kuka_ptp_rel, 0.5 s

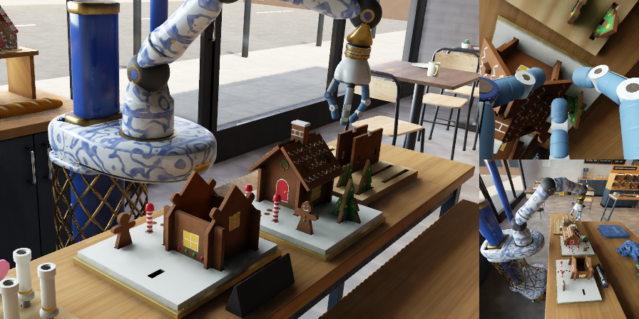R joints -2 39 34 73 -18 79 37, 539 206 221, -9 0 -100, 100 -4 -9, 30, tips 0 -23 146, 20 12 146, -20 12 146. Torso joints 578. Base. Camera 1173 -1031 573, -58 75 -33, 78 62 6

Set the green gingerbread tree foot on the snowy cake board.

PTP_REL {A1 -7.39, A2 9.57, A3 -1.65, A4 0.45, A5 -4.09, A6 -9.45, A7 7.23}
